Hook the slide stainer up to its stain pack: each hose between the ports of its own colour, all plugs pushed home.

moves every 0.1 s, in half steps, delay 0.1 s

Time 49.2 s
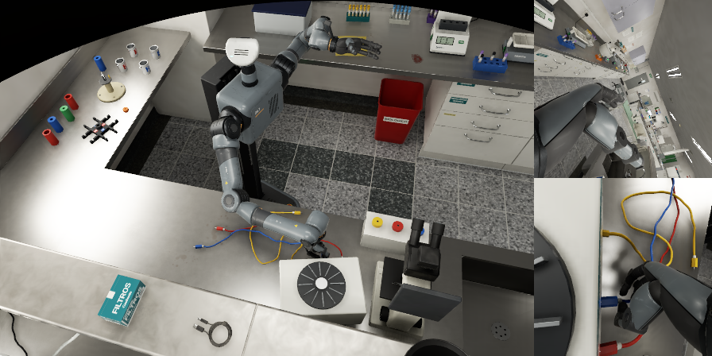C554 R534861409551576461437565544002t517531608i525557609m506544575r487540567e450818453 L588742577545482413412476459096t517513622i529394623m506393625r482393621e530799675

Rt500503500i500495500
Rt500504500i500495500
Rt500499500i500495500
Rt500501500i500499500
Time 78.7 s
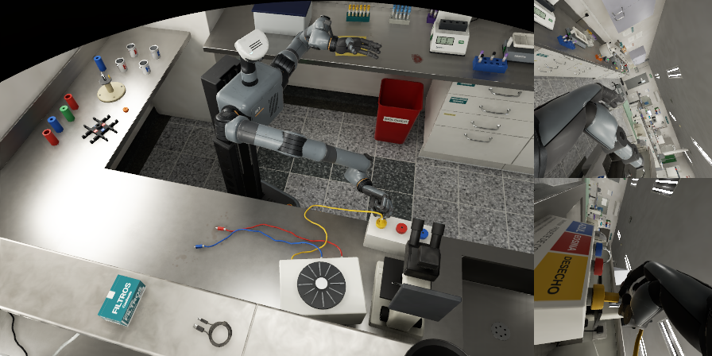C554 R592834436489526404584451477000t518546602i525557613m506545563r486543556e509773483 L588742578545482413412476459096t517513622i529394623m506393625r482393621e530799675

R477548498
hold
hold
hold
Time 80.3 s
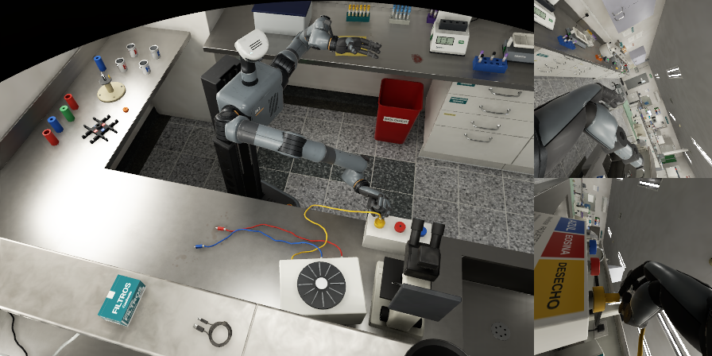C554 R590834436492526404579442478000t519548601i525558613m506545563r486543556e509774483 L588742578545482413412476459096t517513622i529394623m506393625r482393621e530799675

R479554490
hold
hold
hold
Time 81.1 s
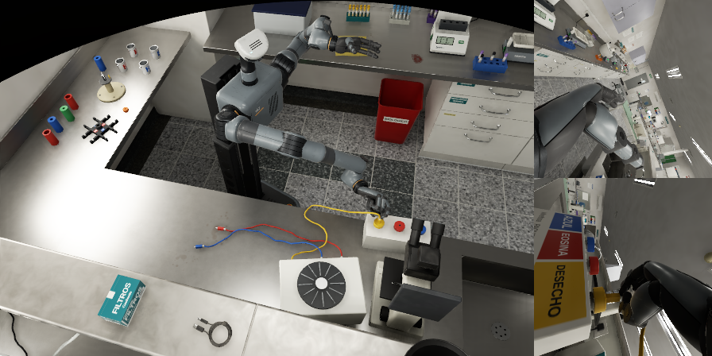C554 R590834436493526404577440478000t519549601i525559613m506545563r486543556e509775483 L588742579545482413412476459096t517513622i529394623m506393625r482393621e530799675

hold
hold
hold
hold
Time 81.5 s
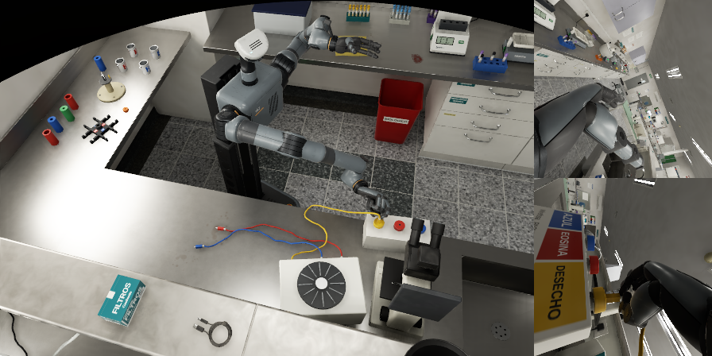C554 R590834436493526404577440478000t519549601i525559613m506545563r486543556e509775483 L588741579545482413412476459096t517513622i529394623m506393625r482393621e530799675

hold
hold
R480554489509500505500
R477556486509500503500
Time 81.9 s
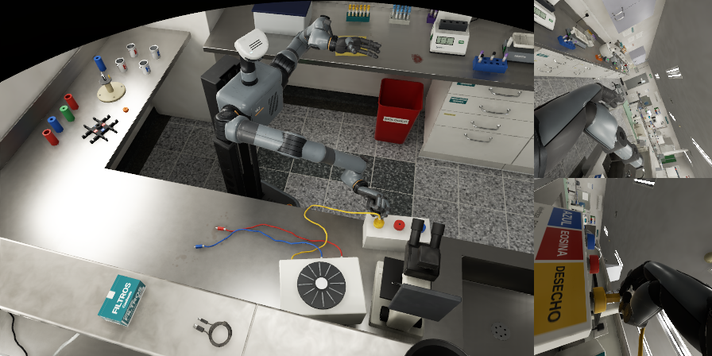C554 R590834436493526404576439478000t519549601i525559613m506545563r486543556e509774483 L588741579545482413412476459096t517513622i529394623m506393625r482393621e530799675

R477558486
R477560486
hold
R479558485
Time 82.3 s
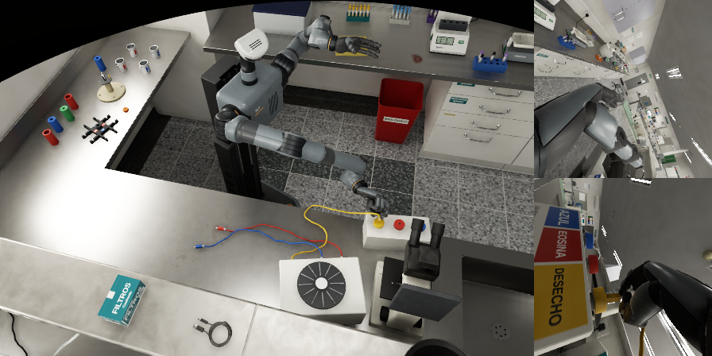C554 R590835436495526404575437479000t519549601i525560614m506545563r486543556e509775483 L588741579545482413412476459096t517513622i529394623m506393625r482393621e530799675

R479558485
L501500482
R479558485
hold
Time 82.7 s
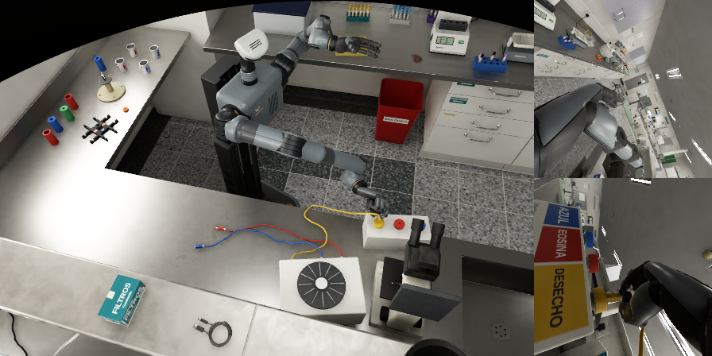C554 R589835436495526404575437479000t519550601i525561614m506545563r486543556e509775483 L587741579546482413412476459096t517513622i529394623m506393625r482393621e530798675

hold
hold
hold
hold
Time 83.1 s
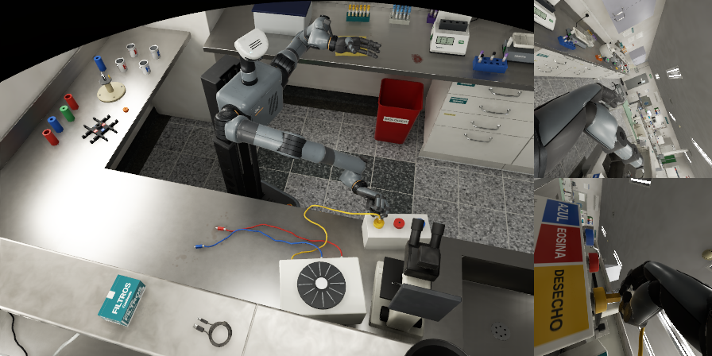C554 R589835436495526404575437479000t519550601i525561614m506545563r486543556e509775483 L587741579546482413412476459096t517513622i529394623m506393625r482393621e530798675

hold
hold
hold
hold
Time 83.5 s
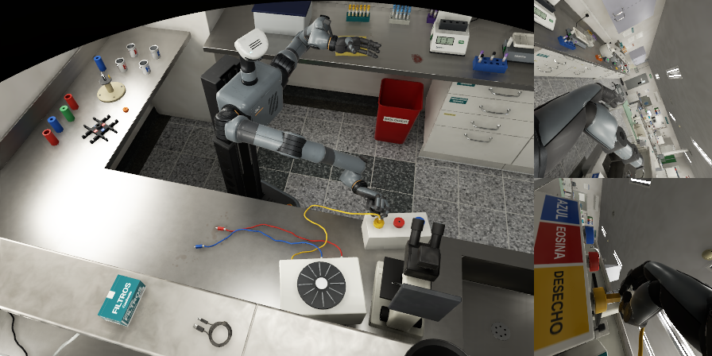C554 R590835436495526404575437479000t519550601i525561614m506545563r486543556e509775483 L587741579546482413412476459096t517513622i529394623m506393625r482393621e530798675

hold
hold
R477558483507504510500
Rt500500501
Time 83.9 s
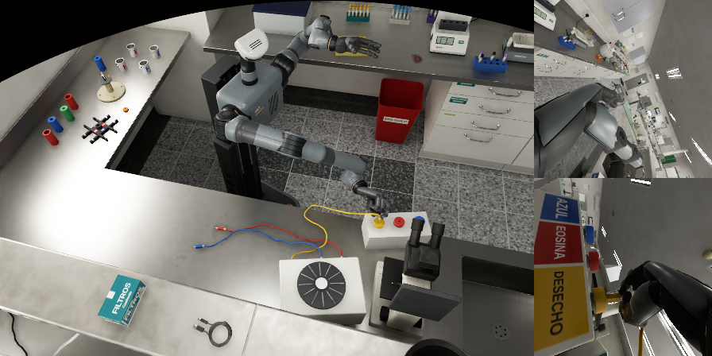C554 R590835436495526404575437479000t519550600i525561614m506545563r486543556e509775483 L588741579546482413412476459096t517513622i529394623m506393625r482393621e530798675

R481546485506504508500
R486532486504504507500
R491516489501504504500
R496500493499504501500
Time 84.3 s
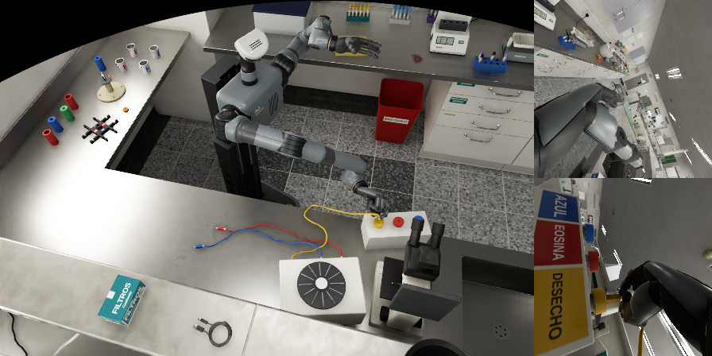C554 R589834436494527404575437478000t519549601i525558613m506545563r486543556e509774483 L588742578546482413412476459096t517513622i529394623m506393625r482393621e530798675

R496494496
R496492499i498478482 L497498500
R493492499500500500500i498479483
R494494500
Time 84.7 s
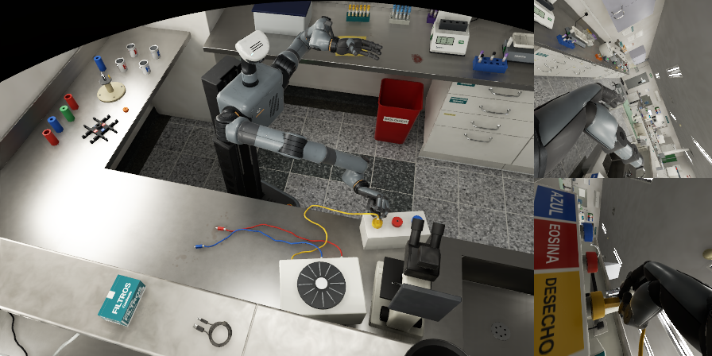C554 R590833435492526404575438477000t519547599i524552611m506545563r486543556e509773484 L588742576545482413412476459096t517513622i529394623m506393625r482393621e531798675

L494500503
hold
Rt501502503i499481484
R493502487t500500504i499483486
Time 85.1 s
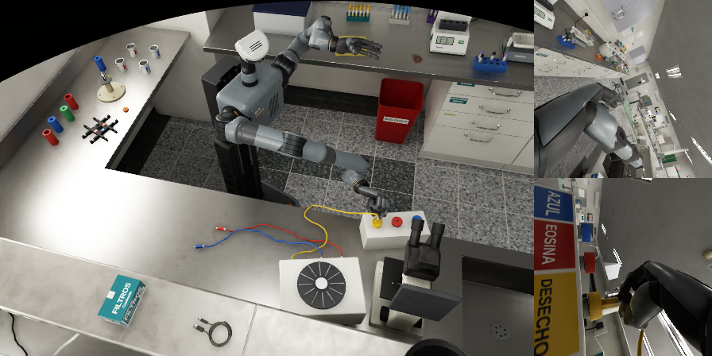C554 R590833435493526404574437477000t519547599i524551612m506545563r486543556e509773484 L588741577545482413412476459096t517513622i529394623m506393625r482393621e530799675

R488502475t500497505i499485488m500500501r500499501
R487502473t499495506i499488491m500499502r500499502
R487504476t499493507i499491493m500499503r500499503 L497500494
R488508483m500499504r500499503
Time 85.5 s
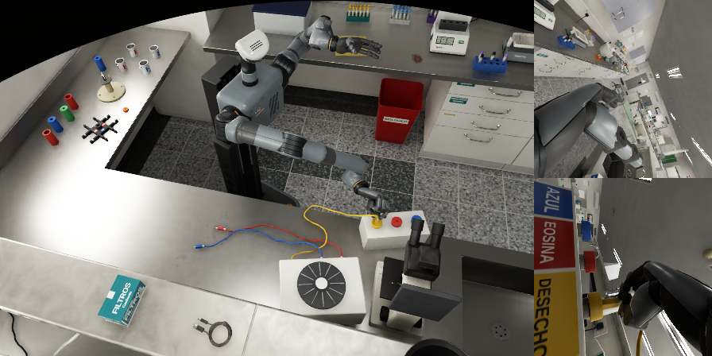C554 R589833434493526404575437478000t519545599i524551611m506545564r486542557e508773483 L588742578545482413412476459096t517513622i529394623m506393625r482393621e530799675

R491512489t499495506i499490492r500499503
R491518492501502501500 L497500494
R490522493503500503500t499496505i499489491m500500501
R490524493t499497506i499488491
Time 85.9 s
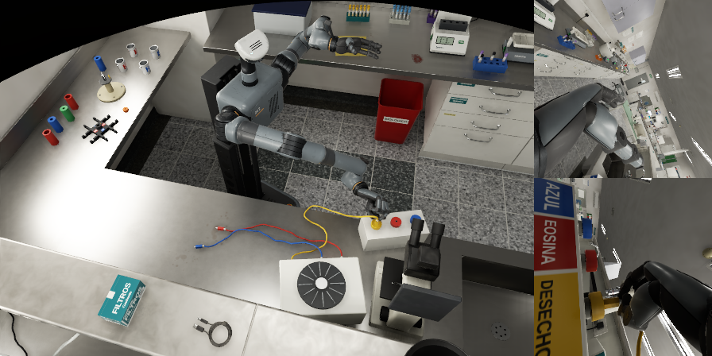C554 R589833433493526404574437477000t519545600i524552612m506544568r487541560e508773482 L588741578546482413412476459096t517513622i529394623m506393625r482393621e530798675

R489524492501500504500t499497505i499487490
R487528493t500498505i499486490
R487532493i499485489m500500499r500500499
R486532492504502504500t500498504i499484488
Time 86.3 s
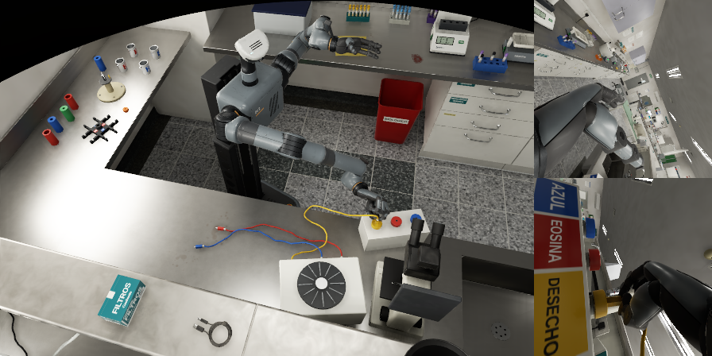C554 R589834433493526404575438478000t519546600i524554612m506544568r487541561e508774482 L588741578545482413412476459096t517513622i529394623m506393625r482393621e530798675

Ri499482487
Rt500498504
Rt500498503i499480486m500501499r500501499
Rt500499503
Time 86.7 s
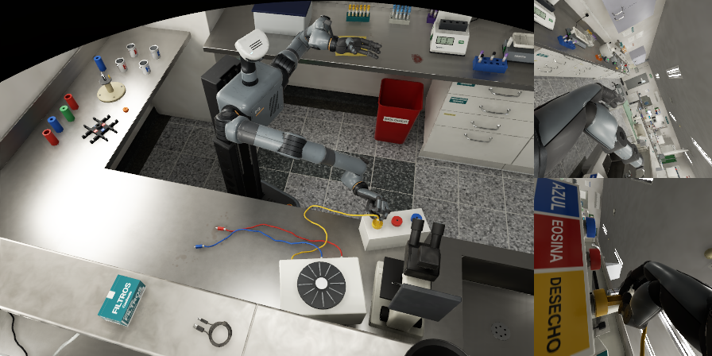C554 R589835434493527404575438477000t519547600i525555612m506544567r487541560e508774482 L588742578545482413412476459096t517513622i529394623m506393625r482393621e530799675

Ri499479485m500500499
Rt500499503m500500499r500500499
Rt500499502i499478484
Rt500500502m500500499r500500499
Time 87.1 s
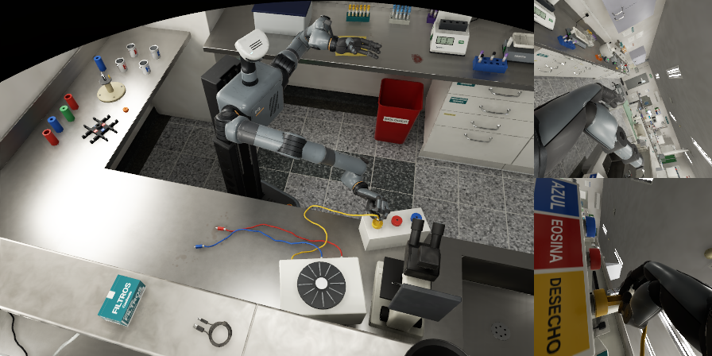C554 R589835434493527404575438477000t519548600i525555612m506544566r487542559e508774483 L588742578545482413412476459096t517513622i529394623m506393625r482393621e530799675

Ri498477483m500500499
R486530489t500501502m500500498r500501499
Ri498477483
hold
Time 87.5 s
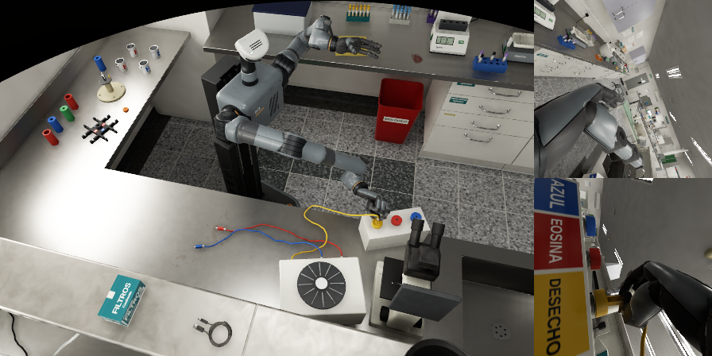C554 R589835434493527404575438477000t519548599i525555612m506544565r487542558e508774483 L588742578545482413412476459096t517513622i529394623m506393625r482393621e530798675

Rr500500499
hold
hold
R487522490500500503500
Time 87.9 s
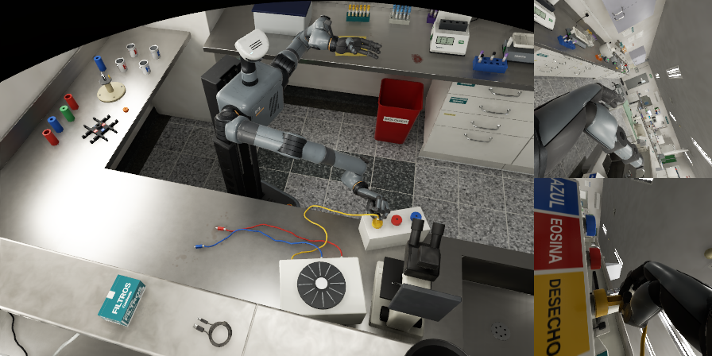C554 R589835434493527404575438477000t519549599i525555612m506544564r486543557e508774483 L588742578545482413412476459096t517513622i529394623m506393625r482393621e530798675

R490514496500502503500
R494504500499502501500
R496498504499502499500
R494494503m500501499 L497498500
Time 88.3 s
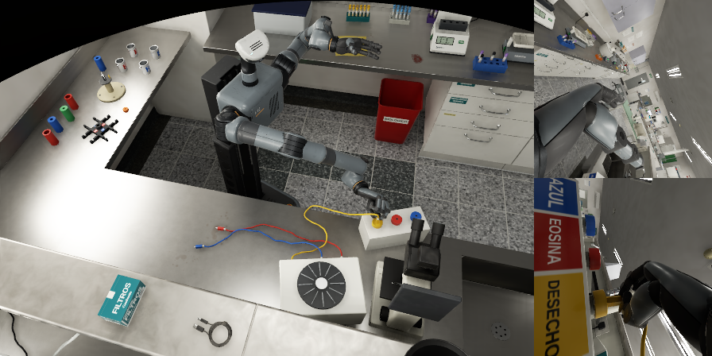C554 R590834435493527404574437477000t519548599i524553612m506544564r486543557e509774484 L588742577545482413412476459096t517513622i529394623m506393625r482393621e530798675

R493494502
R494496503 L494498503
hold
hold
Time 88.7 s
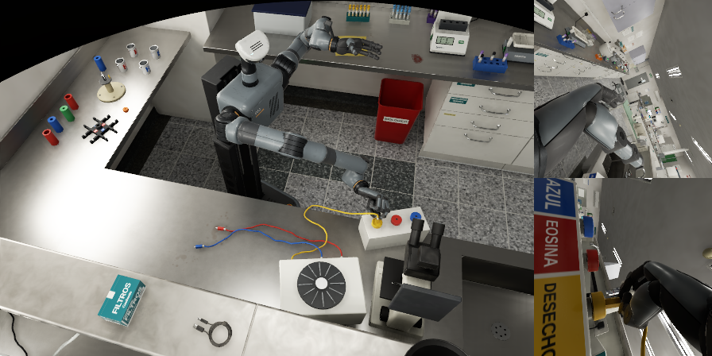C554 R590834435493527404574437477000t519547599i524551612m506545563r486543557e509774484 L588742577545482413412476459096t517513622i529394623m506393625r482393621e530799675

L496500502
hold
hold
R499498501 B500500500
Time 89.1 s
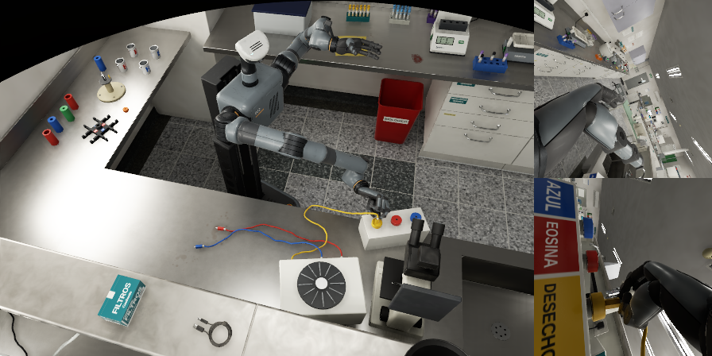C554 R590833435493526404574437477000t519547599i524551612m506545563r486543557e509774484 L588742577545482413412476459096t517513622i529394623m506393625r482393621e530799675

hold
hold
hold
R497500500
hold
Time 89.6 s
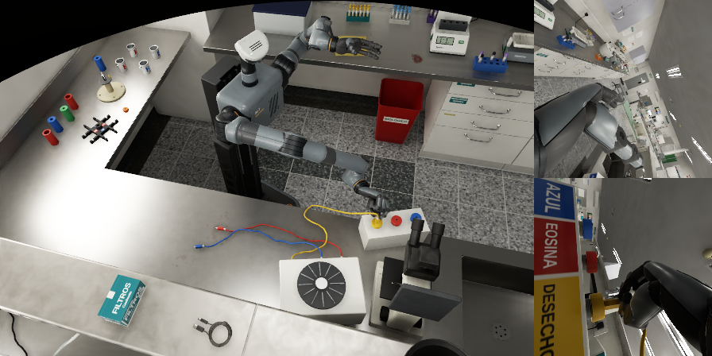C554 R590833435493526404574437477000t519547599i524551611m506545563r486543557e509774484 L588742577545482413412476459096t517513622i529394623m506393625r482393621e530799675

hold
Rt500501503i499483485m500499501
Rt499492506i500495492m500499505r500499504
Rt498482510i501511497m500497508r500500506
Rt499479509i502517498m500500507r500498509
Rt498481508m500500506r500498507
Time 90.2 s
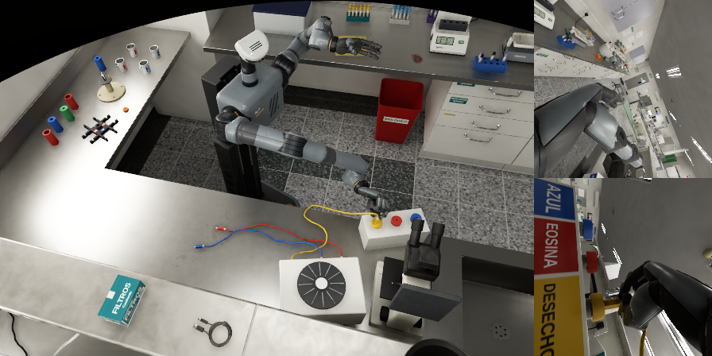C554 R590833435492526404574437477000t519545599i524553611m506544567r487542560e509774484 L588742577545482413412476459096t517513622i529394623m506393625r482393621e530799675

Rt499488503i501509500m500501505
Rt500494501
Rt500498500
R499496510
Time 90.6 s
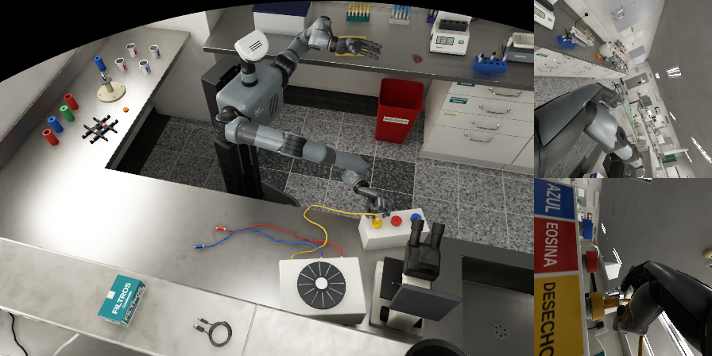C554 R590833435492526404574437477015t517524608i526568609m506544574r487540567e509774484 L588742577545482413412476459096t517513622i529394623m506393625r482393621e530799675

R499488530
R499476535
R499466524
R499466510
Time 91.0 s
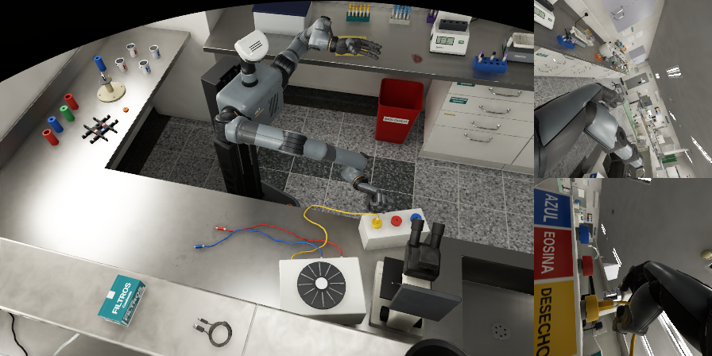C554 R590831440493526404574437477015t517524608i526568609m506544575r487540567e509771485 L588742577545482413412476459096t517513622i529394623m506393625r482393621e530799675

hold
hold
hold
R500500500
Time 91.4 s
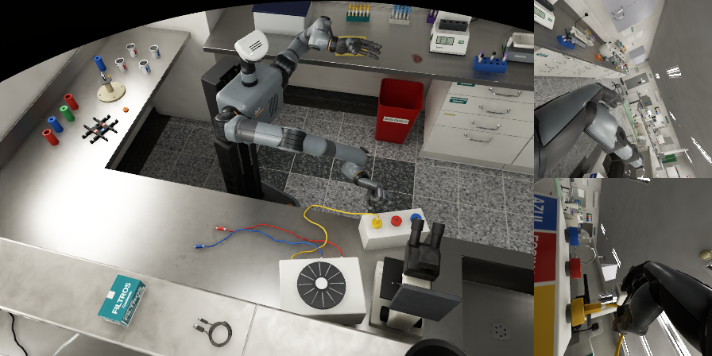C554 R589826441493526404574437477015t517524608i526568609m506544575r487540567e509767485 L588742577545482413412476459096t517513622i529394623m506393625r482393621e530799675

R500496511
R502488532
R504482548
R504480554
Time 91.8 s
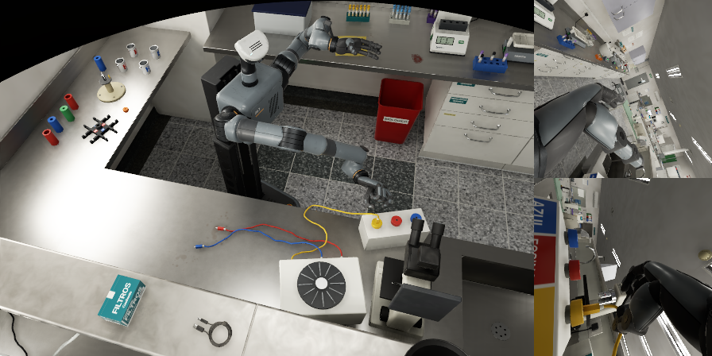C554 R590825444493526404574437477015t517524608i526568609m506544575r487540567e509766486 L588742577545482413412476459096t517513622i529394623m506393625r482393621e530799675

R500468547501500499500
R492446534506502500500
R479424522511504500500
R465416516521508501500
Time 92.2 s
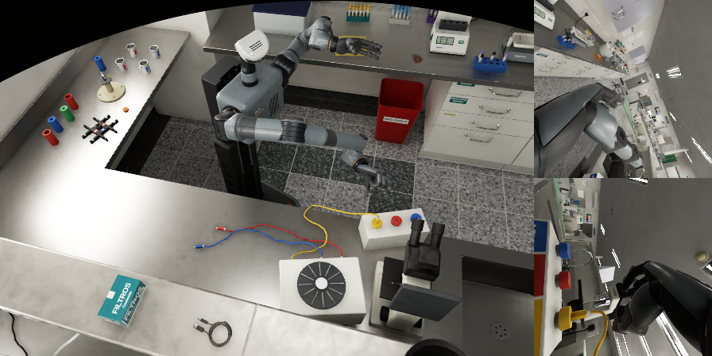C554 R589816455492529405574438475015t517524608i526568609m506544575r487540567e507756489 L588742577545482413412476459096t517513622i529394623m506393625r482393621e530799675

R452422512528512502500e448424464
R446438507533512504500
R443456498534514502500
R443468493535516501500
